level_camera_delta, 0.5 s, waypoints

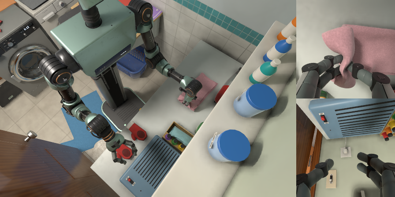R -96 889 39, 53 64 -55, 72 0 69, 45, tips 0 -32 145, 12 31 146, -12 30 146. L 276 1096 415, 8 100 3, 63 -8 77, 1, tips 0 8 143, 12 -11 145, -12 -9 145. Base. Camera 2033, 0 93 37, 100 0 0

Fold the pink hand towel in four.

R500500500501500501501t500500500i500500500m500501500 L502497502500500500499t500482490i500516492m500515493 B500501500
